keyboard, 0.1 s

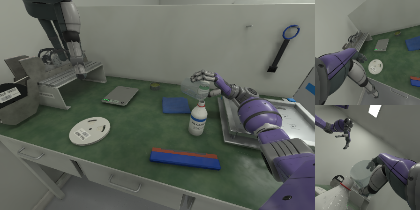R 159 260 496, -94 30 16, -32 -95 -5, 68, tips 16 5 124, 21 88 125, 4 89 125, -12 85 122. L -155 80 261, 0 100 0, 49 0 -87, 96, tips 15 12 123, 21 -106 124, 4 -106 125, -13 -107 122. Camera 465, 0 57 82, 100 0 0

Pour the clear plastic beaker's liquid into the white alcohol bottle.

R> r1 s1 e1 x15
